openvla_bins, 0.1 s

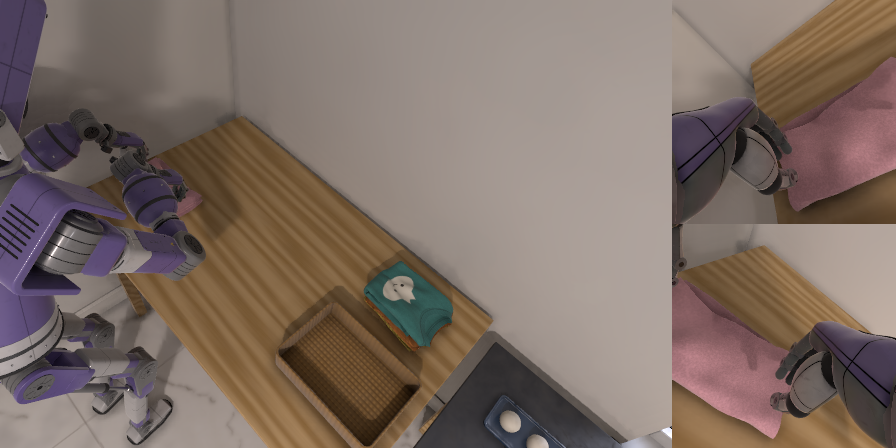R -517 -84 1329, -17 64 75, 65 -51 57, 18, tips 15 31 124, 21 63 125, 4 65 125, -13 63 122. L -652 -197 1397, -16 64 75, -63 51 -58, 20, tips 15 -31 124, 21 -65 125, 4 -66 125, -12 -64 122. Base. Camera 1888, 13 -62 -77

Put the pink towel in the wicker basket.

125 132 129 131 133 129 27 128 125 130 128 128 128 128 127 129 128 129 128 125 132 129 131 132 127 36 128 127 128 128 129 128 128 129 128 128 128 128 128 128 128
